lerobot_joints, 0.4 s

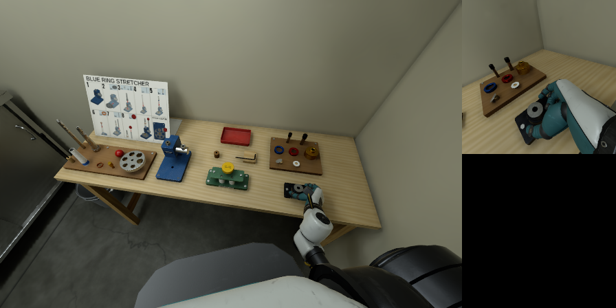R joints -27 16 96 -46 -31 138, 361 -366 837, 71 19 -67, 26 -97 0, 43, tips 15 7 125, 15 86 126, 6 43 74, -10 40 63, -22 40 57. Torso joints 448. Base. Camera 62 -19 1543, 60 -12 -79, -20 -98 0
{"j1.pos": -26.8, "j2.pos": 16.3, "j3.pos": 96.1, "j4.pos": -45.8, "j5.pos": -31.0, "j6.pos": 137.6, "grip.pos": 45, "thumb_x.pos": 14.8, "thumb_y.pos": 6.9, "thumb_z.pos": 124.5, "index_x.pos": 15.2, "index_y.pos": 86.2, "index_z.pos": 125.6, "middle_x.pos": 6.2, "middle_y.pos": 43.4, "middle_z.pos": 73.6, "ring_x.pos": -10.0, "ring_y.pos": 40.4, "ring_z.pos": 63.2, "little_x.pos": -22.0, "little_y.pos": 39.9, "little_z.pos": 57.4, "t1.pos": 447.8, "forward.pos": 0.0, "left.pos": 0.0, "turn_left.pos": 0.0}

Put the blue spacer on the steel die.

{"j1.pos": -29.2, "j2.pos": 17.8, "j3.pos": 101.9, "j4.pos": -41.7, "j5.pos": -34.2, "j6.pos": 134.3, "grip.pos": 45, "thumb_x.pos": 14.7, "thumb_y.pos": 7.1, "thumb_z.pos": 124.6, "index_x.pos": 15.1, "index_y.pos": 86.0, "index_z.pos": 125.7, "middle_x.pos": 6.2, "middle_y.pos": 43.4, "middle_z.pos": 74.1, "ring_x.pos": -10.0, "ring_y.pos": 40.3, "ring_z.pos": 66.1, "little_x.pos": -21.0, "little_y.pos": 39.9, "little_z.pos": 58.3, "t1.pos": 447.8, "forward.pos": 0.0, "left.pos": -0.1, "turn_left.pos": 0.0}
